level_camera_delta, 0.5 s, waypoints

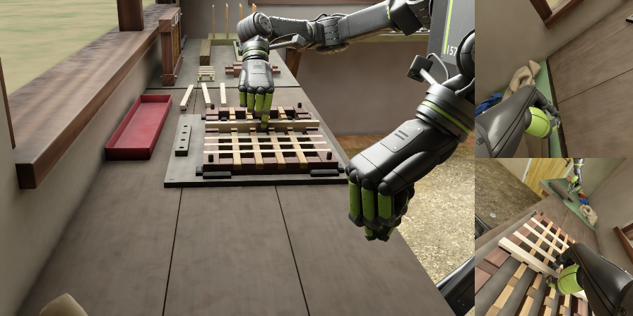R 56 336 1094, -1 100 -5, 4 -5 -100, 1, tips 15 36 124, 16 60 125, 7 45 63, -10 42 56, -22 42 51. L 158 293 522, 1 100 1, 98 -1 21, 0, tips 14 -38 123, 19 -49 125, 6 -44 68, -10 -41 60, -21 -40 55. Base. Camera 378, 0 36 93, 100 1 0

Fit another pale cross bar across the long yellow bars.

R500510501500500500499t501511496i502488496m500500500r500499501l500500500 L500500500t501498499i500498500m500500500r500500500l500500500 B500500500
